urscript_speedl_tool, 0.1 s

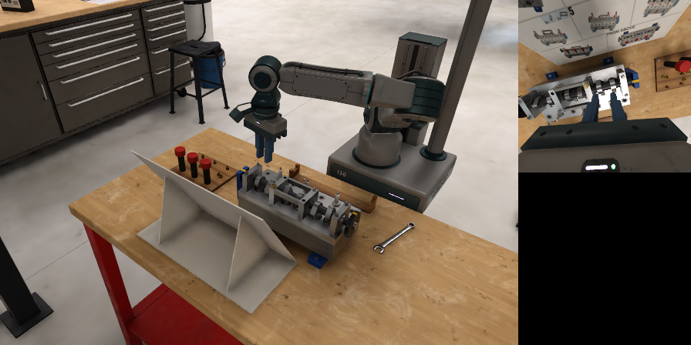R 14 553 853, -1 100 0, -68 -1 73, 20. Base. Camera 783, 0 58 81, 100 0 0

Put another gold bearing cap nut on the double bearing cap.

speedl(in_tool([-0.024, 0.218, 0.056, 0.01, 0.02, 0.26]), a=5)
rq_move(210)
set_base([0.000, 0.000, 0.00])
